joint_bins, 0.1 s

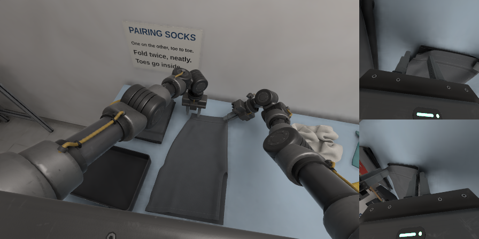R joints 49 -2 41 29 -52 -86 26, 646 -158 829, -2 61 -79, 2 -79 -62, 6. L joints 62 -16 -20 15 -39 -74 58, 646 13 843, 0 0 -100, -5 -100 0, 43. Torso joints 815. Base. Head 8 54. Camera 123 10 1502, 58 8 -81, 14 -99 0

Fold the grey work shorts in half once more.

128 128 128 128 128 128 128 17 126 129 129 131 126 129 130 100 128 128 128 128 128 128
